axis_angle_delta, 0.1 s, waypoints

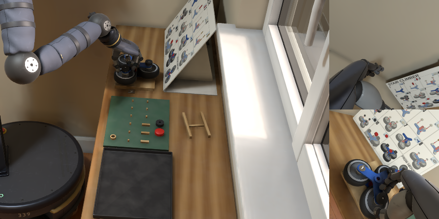R 402 -194 834, -1 1 -100, 97 24 0, 39, tips 15 19 124, 25 74 125, 7 74 125, -10 42 61, -22 40 56. L 610 -23 1313, 0 0 -100, -100 0 0, 96, tips 15 12 123, 21 -106 124, 4 -106 125, -13 -107 122, -28 -104 102. Camera 111 -1605 1815, 24 74 -63, 97 -24 8

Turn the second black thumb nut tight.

right position: 0.0 0.0 -0.1; rotation: -0.47 0.88 0.02 0.1; gripper: 4.1; thumb: 0.0 0.0 0.0; index: -0.1 0.3 0.0; middle: 0.0 0.0 0.0; ring: 0.0 -0.1 0.2; little: 0.0 0.0 0.2
left position: 0.0 0.0 -0.1
